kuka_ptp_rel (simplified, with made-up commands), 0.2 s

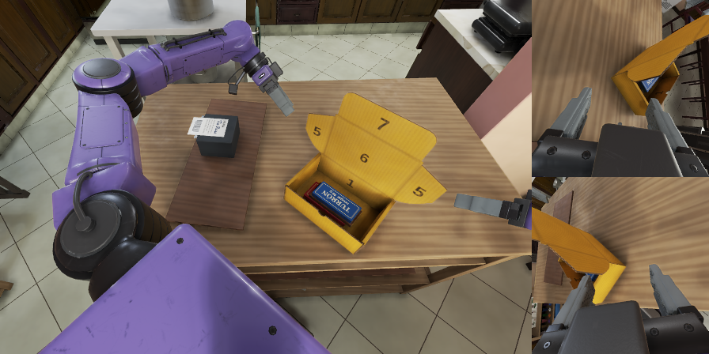R joints 66 55 115 95 -48 -70 11, 566 -138 993, 16 75 -64, 64 -58 -51, 78. L joints 97 66 74 71 -6 -93 -20, 560 344 994, 7 -76 -64, -70 -49 51, 78. Torso joints 749. Base. Head 40 56. Camera 105 45 1452, 43 36 -83, 64 -77 0

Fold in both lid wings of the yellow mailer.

R: PTP_REL {A1 0.01, A2 0.13, A3 0.00, A4 0.23, A5 -0.05, A6 0.08, A7 0.08}
L: PTP_REL {A1 -0.14, A2 -2.22, A3 -0.23, A4 -2.17, A5 0.66, A6 0.24, A7 -0.15}
